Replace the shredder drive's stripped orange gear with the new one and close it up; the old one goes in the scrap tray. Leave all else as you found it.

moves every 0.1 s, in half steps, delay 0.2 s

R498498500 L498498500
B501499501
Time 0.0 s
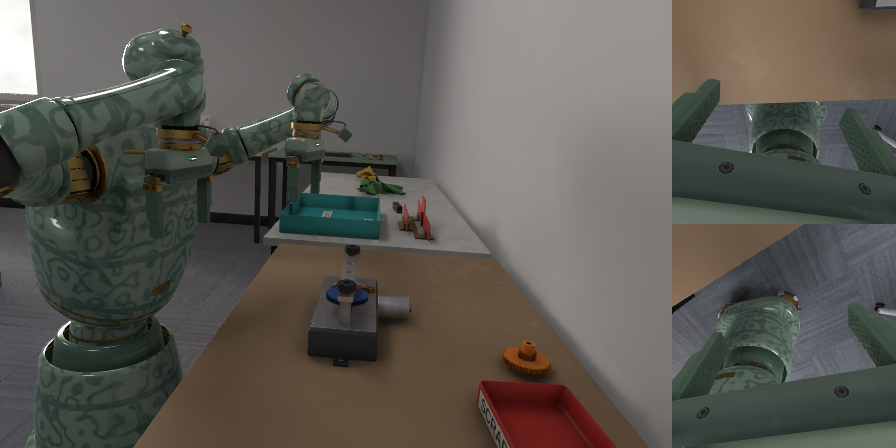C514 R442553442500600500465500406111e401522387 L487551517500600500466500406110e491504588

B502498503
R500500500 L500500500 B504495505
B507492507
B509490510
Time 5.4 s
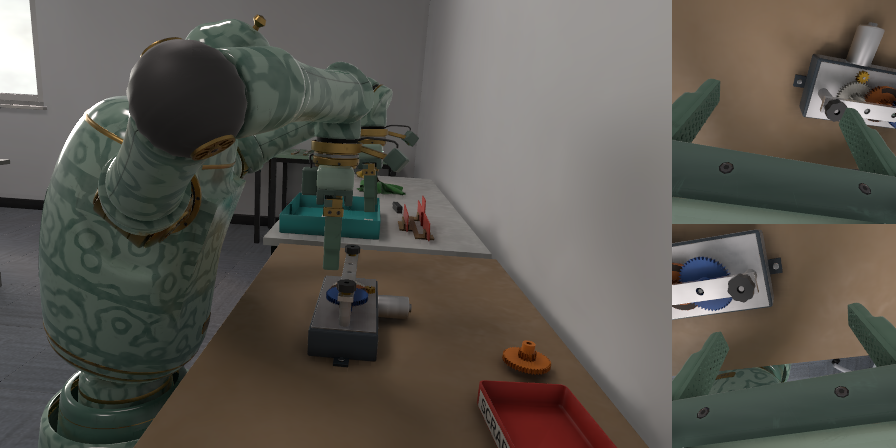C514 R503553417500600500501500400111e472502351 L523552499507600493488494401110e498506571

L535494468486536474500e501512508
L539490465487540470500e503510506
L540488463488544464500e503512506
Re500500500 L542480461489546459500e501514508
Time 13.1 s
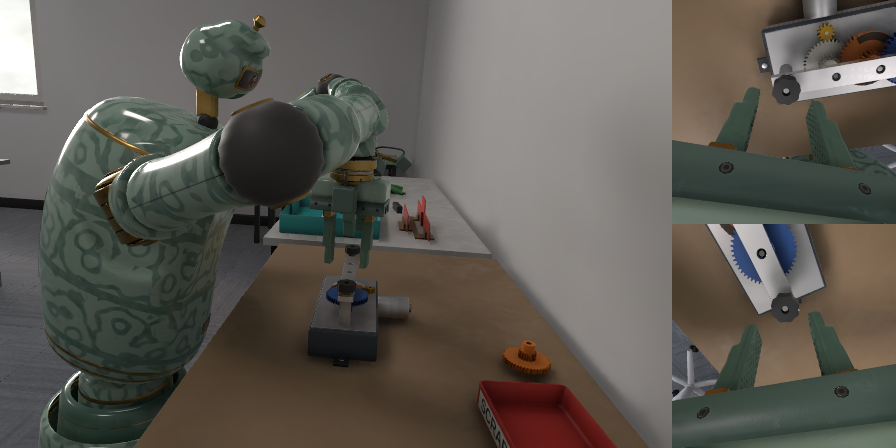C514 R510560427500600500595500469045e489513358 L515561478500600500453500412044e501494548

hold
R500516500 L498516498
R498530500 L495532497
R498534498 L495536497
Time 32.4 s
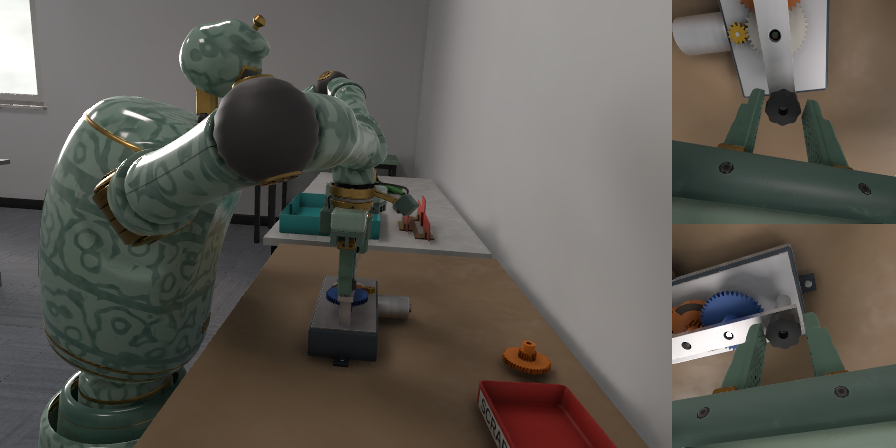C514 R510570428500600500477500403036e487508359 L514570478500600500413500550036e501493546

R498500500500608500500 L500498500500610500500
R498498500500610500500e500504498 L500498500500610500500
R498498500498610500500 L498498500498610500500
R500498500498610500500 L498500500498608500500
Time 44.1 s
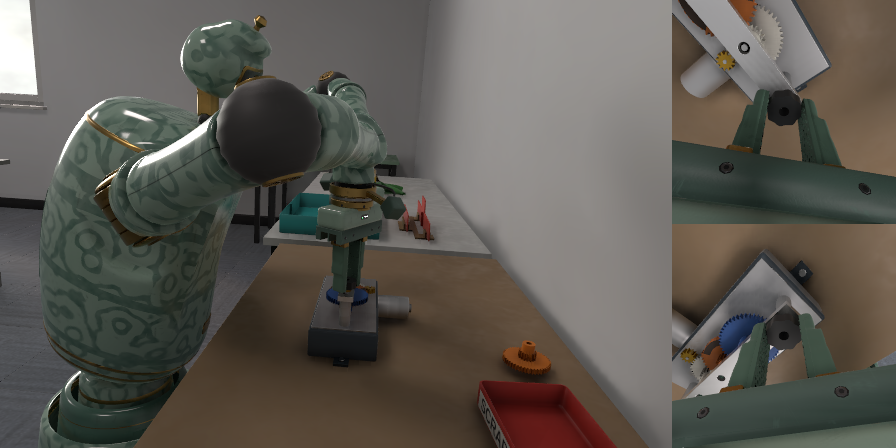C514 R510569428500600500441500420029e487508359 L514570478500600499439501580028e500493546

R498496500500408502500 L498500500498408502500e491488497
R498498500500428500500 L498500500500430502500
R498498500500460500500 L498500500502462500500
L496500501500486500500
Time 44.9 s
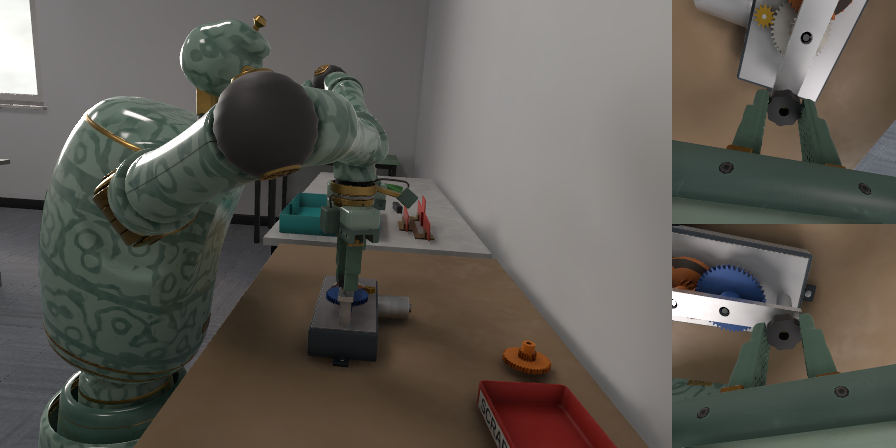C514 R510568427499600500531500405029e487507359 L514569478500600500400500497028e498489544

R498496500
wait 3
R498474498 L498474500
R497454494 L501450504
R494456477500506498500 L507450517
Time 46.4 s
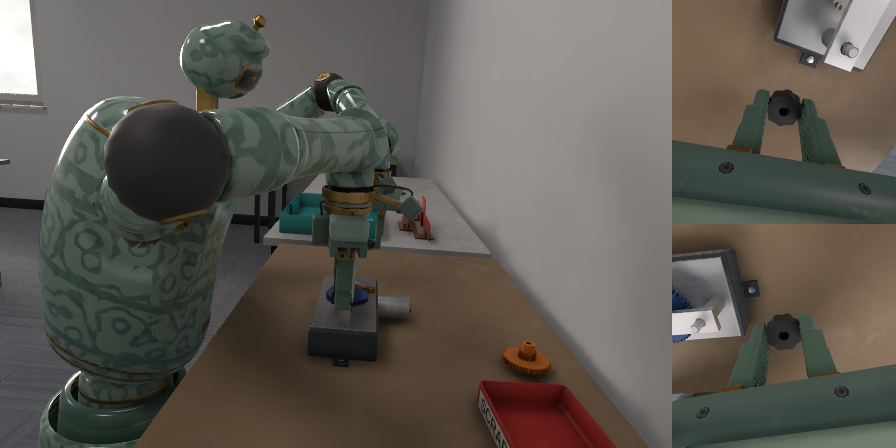C514 R507568405500600501502501400029e468516343 L524574494499600499400499497028e498494557

R491566435498524498500 L517552530
R493564459 L509528515
R495554481498504500500
R497530494
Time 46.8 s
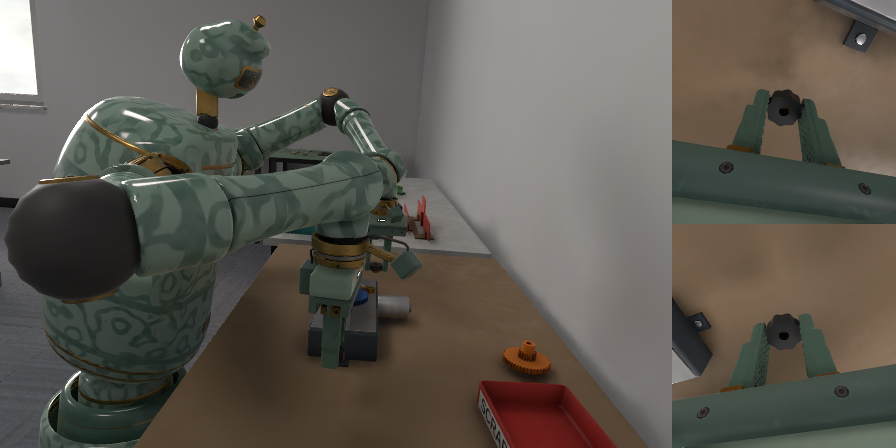C514 R506581388500600501479501402029e454530336 L529588503500600499400500497028e501502562

R500508498
hold
hold
hold
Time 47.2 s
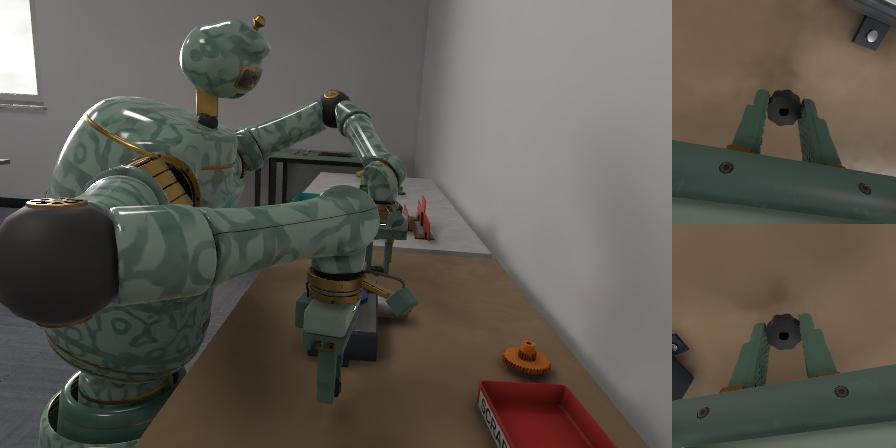C514 R505589385500600500477500403029e453532336 L530590504500600500400500497028e501503563

hold
hold
R500500500
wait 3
R500516502 L498516500
R500534502 L498532500
R500534500500500498500 L500534500
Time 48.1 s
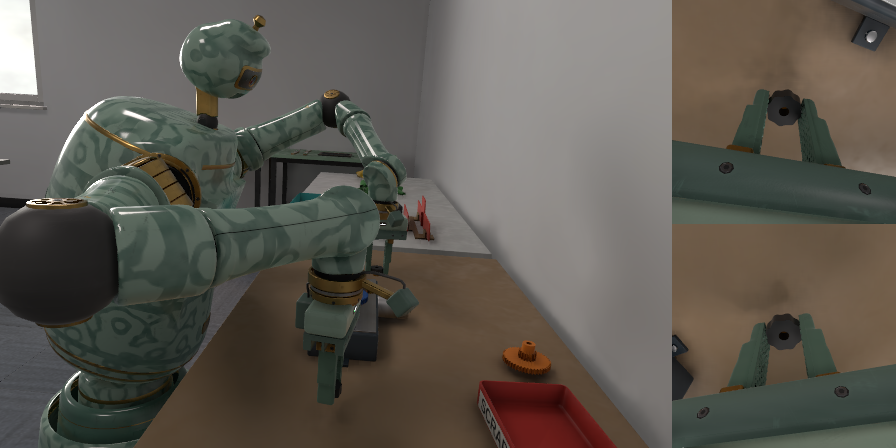C514 R505589385500600500478500403029e453532336 L530590504500600499400500497028e501503562

R500524500 L500524500
R498512500 L498512500
hold
hold
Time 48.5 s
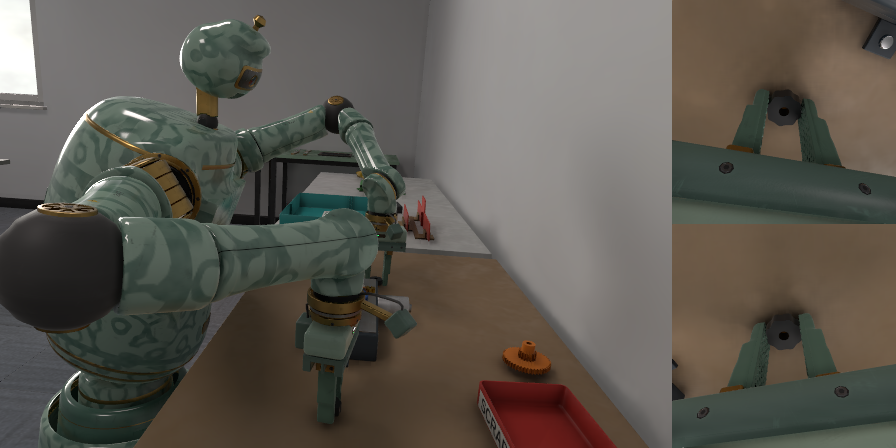C514 R506595386500600500478500403029e453534336 L530596504500600500400500497028e503506562

hold
R500498500500500500516 L498502500502500500516
hold
hold
hold
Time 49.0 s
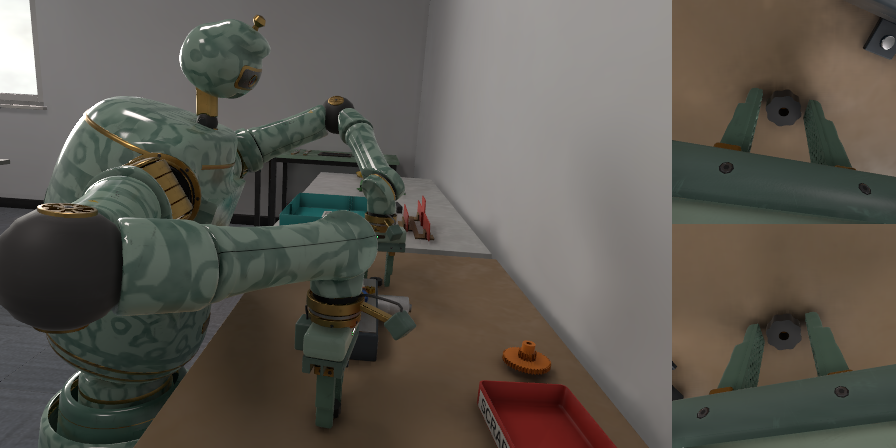C514 R506596386500600500478500403045e453534336 L530597504500600500400500497044e504506561

R498480500 L500480500
R500448500 L500450500
R503418504500510500500 L497424496
R505402507500528500500 L494408489
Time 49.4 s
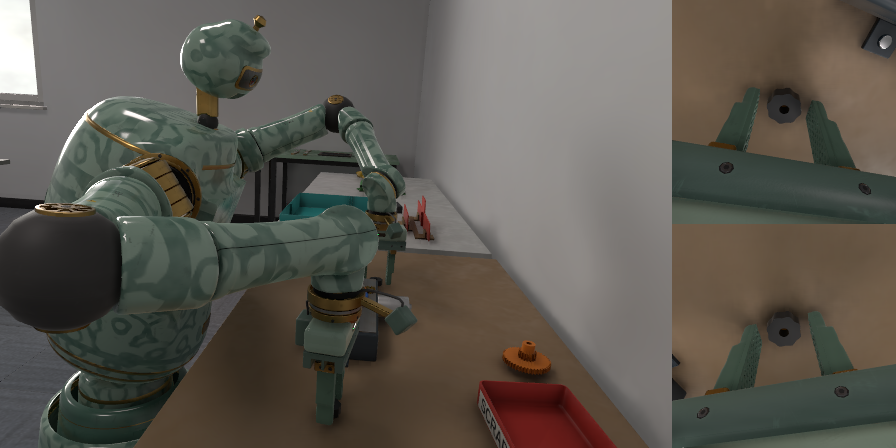C514 R506593385500600500478500403045e453534336 L530594504500600500400500497044e503506561

R506394509500538500500 L492404475500500500496
R506392511500542502500 L485410460
R506406511500538502500 L481424444500502500500e487458460
R506428509500532500500 L476438429500506500500e493464446
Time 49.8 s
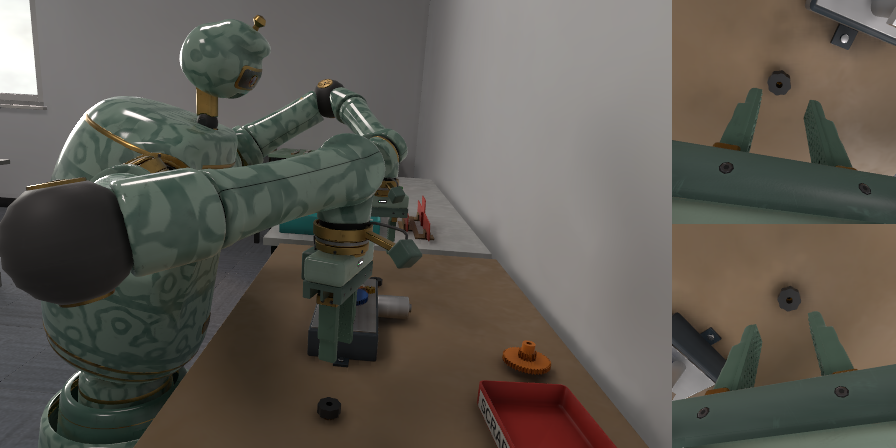C514 R507571387501600500458501409045e454529337 L528574500500600500400500497040e498497561

R503454506500522500500 L470454416500508500500e502476437
R500480502500510500500 L467470410500506500500e505484434
L466480408498506500500e508490426
L466486406498506500500
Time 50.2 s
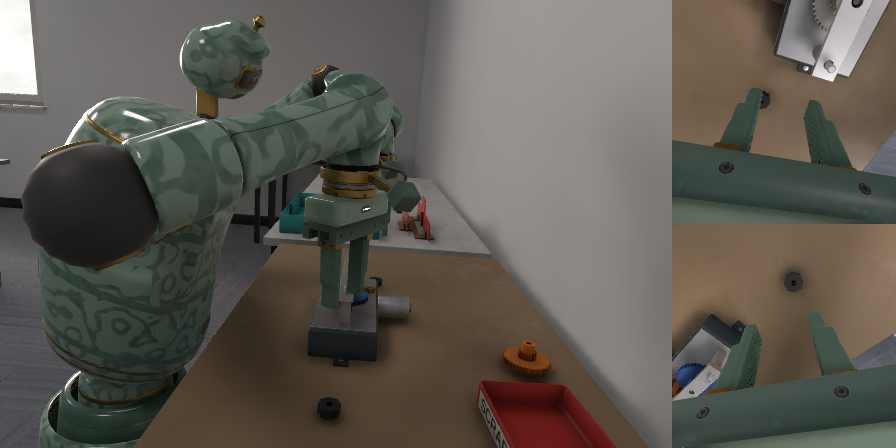C514 R508558389500600501440501420045e458522338 L523562484501600501400501501040e497489550

L466490404498506500500
R500500500 L466494404498506500500
L472504417500506500500
L481522444
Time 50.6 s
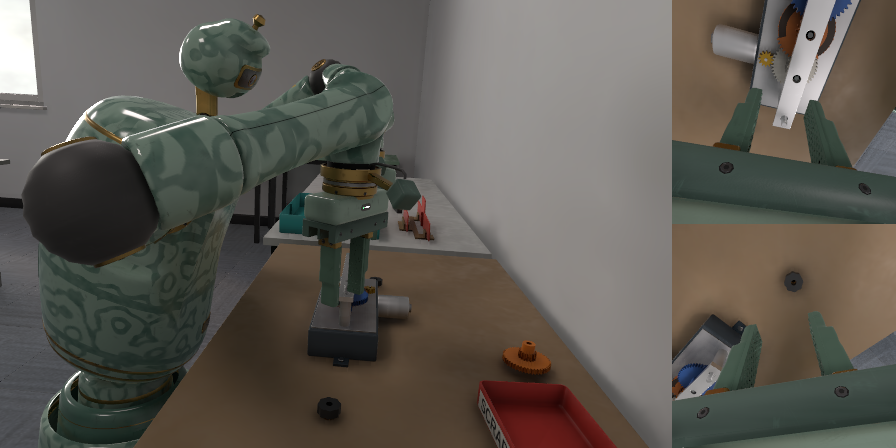C514 R508558389500600500440501420045e458522339 L515559463500600500400500506040e498487533

L489526471
L496514490
hold
hold
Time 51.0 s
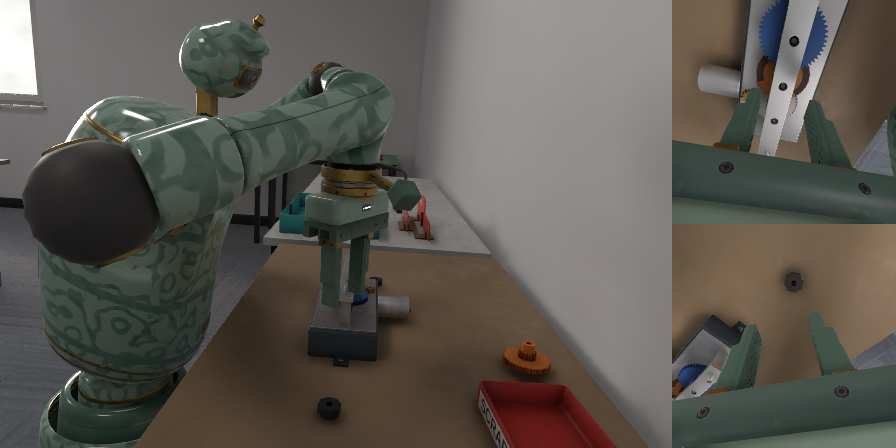C514 R508558389500600500440501420045e458522339 L512563452500600501400500507040e498490521

hold
hold
L500500502
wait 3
L500516502
L500532502498500500500
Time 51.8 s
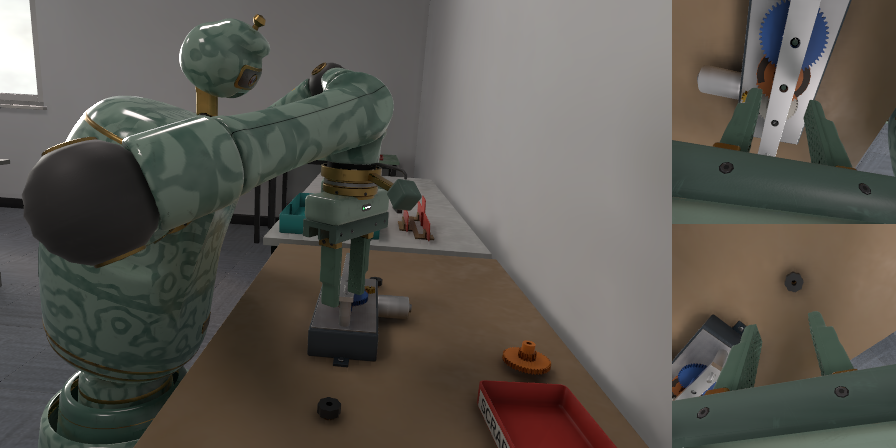C514 R508558389500600501440501420045e458522339 L512564453500600500400500507040e499490521

L498534500
L498528500
L498524500
L498522500
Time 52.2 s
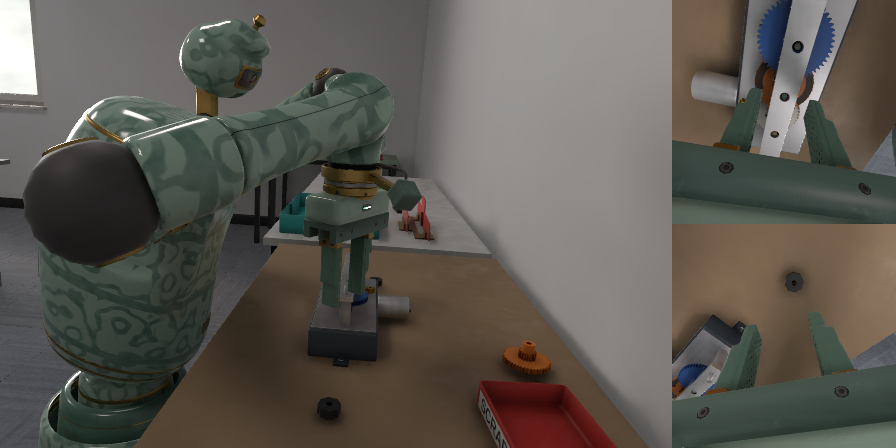C514 R508558389500600500440501420045e458522339 L512570453500600500400500508040e500493521

L498514500
hold
hold
L500498500500500500460
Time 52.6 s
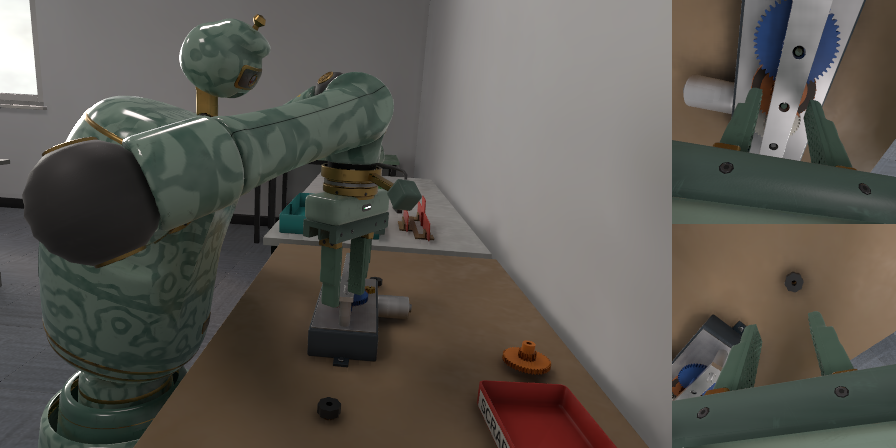C514 R508558389500600501440501420045e458522339 L512574453500600500400500507040e502495520

hold
hold
hold
hold
hold
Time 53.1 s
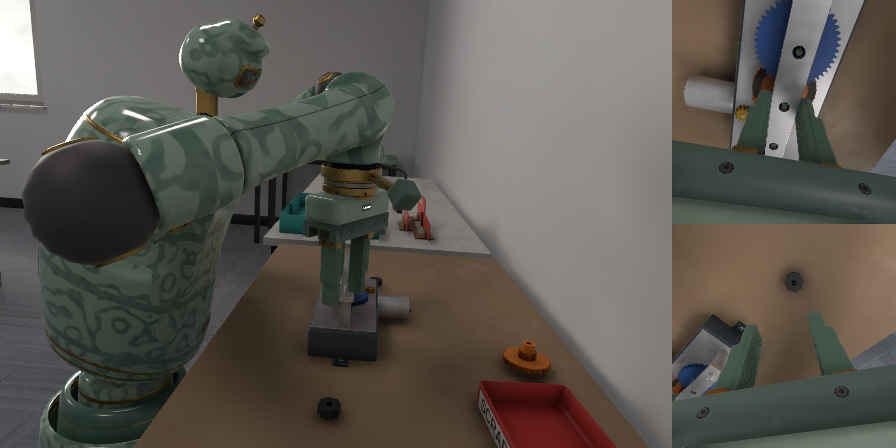C514 R508558389500600500440501420045e458522339 L512574453500600500400500507024e502495520

hold
hold
L498500500
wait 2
L498476500
R499498504500500500494 L498452502
R500490524 L498442512
R502486550 L497448529
R504496574 L495466556
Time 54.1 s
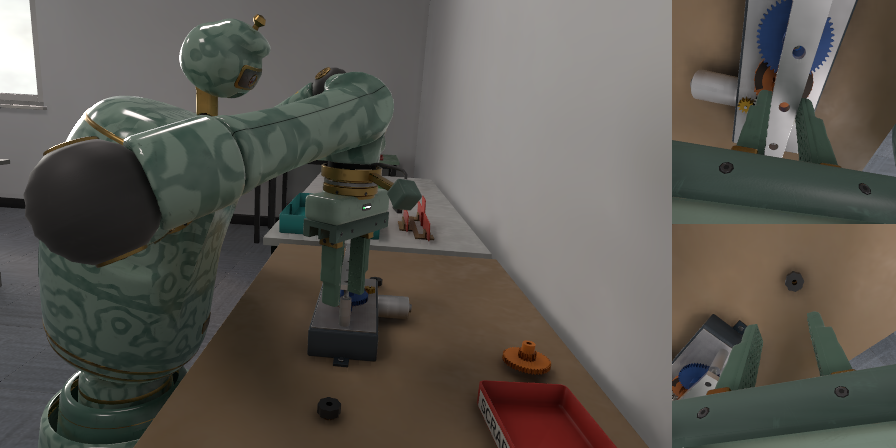C514 R508558390500600501440501420039e459521339 L512567453500600500400500507024e500492521

R505510590 L495480580
R506516596 L493488594
R506516596 L491490601
R504516595 L491492603
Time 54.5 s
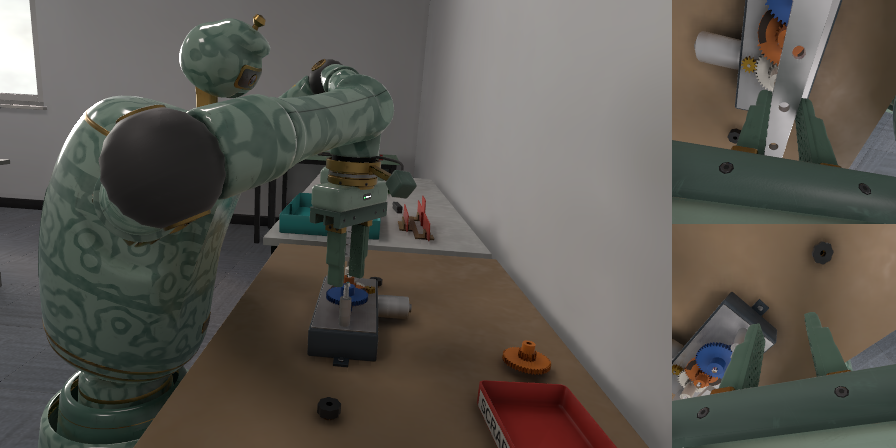C514 R509558406500600500440500420039e469515344 L511561466500600499400500507024e498487533

R504516597 L491492603
R506516594 L491492603e472512598
R505516590 L491490603e475530604
R504520574 L493490603e470538602
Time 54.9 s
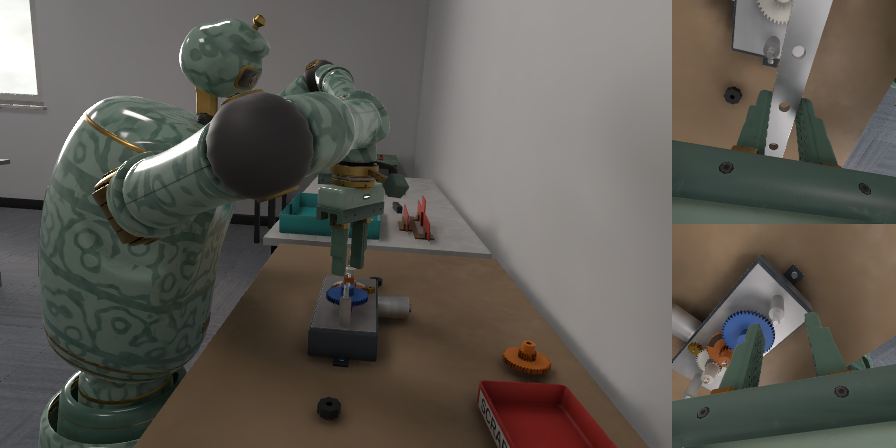C514 R510562427500600500440500420039e486511356 L509559488500600499400500508024e493486554

R503522552 L492490601e466544597
R500514524 L491492601e459550594
L492494597e455548583
R500498500 L493500578e462544563
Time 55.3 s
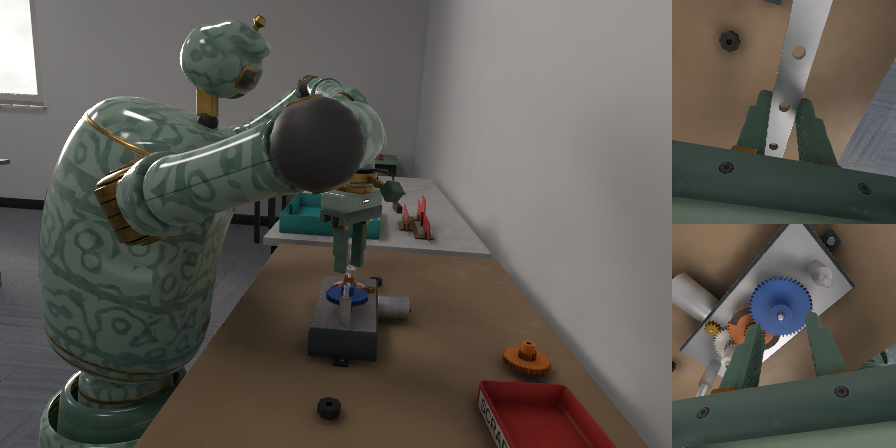C514 R511566441500600500440500420039e498511369 L508557511500600499400500508024e486494577

L493508558e473540545
R500500500 L497508531
L500502510
hold
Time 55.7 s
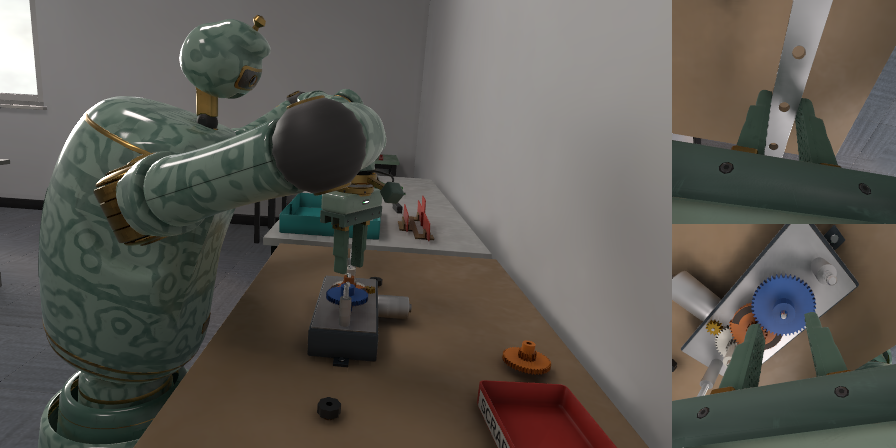C514 R511566441500600500440500420039e498511370 L506558526500600499400500508024e478504592

hold
R498516500
R498532500
R498534500
